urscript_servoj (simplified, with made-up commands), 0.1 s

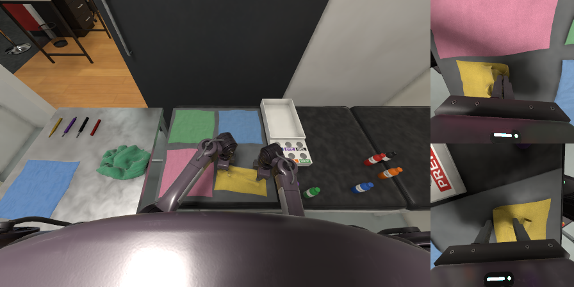R joints -8 0 4 98 -29 -90 -54, 398 -211 19, -1 0 -100, -98 18 1, 46. L joints 12 -8 -30 78 -33 -92 -36, 427 -38 46, 0 0 -100, 99 -17 0, 2. Torso joints 750. Base. Camera 122 0 748, 52 1 -85, 1 -100 0
right: servoj([-0.1444, -0.0032, 0.0617, 1.7031, -0.5109, -1.5649, -0.9404])
right: rq_move(148)
left: servoj([0.2029, -0.1343, -0.5176, 1.3532, -0.5840, -1.5989, -0.6233])
left: rq_move(251)
set_torso([0.750])
set_base([0.000, 0.000, 0.0000])

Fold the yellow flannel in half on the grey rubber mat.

right: servoj([-0.1463, 0.0002, 0.0586, 1.6984, -0.5096, -1.5551, -0.9381])
right: rq_move(159)
left: servoj([0.2039, -0.1354, -0.5165, 1.3521, -0.5842, -1.5999, -0.6240])
left: rq_move(255)
set_base([0.000, 0.000, 0.0002])
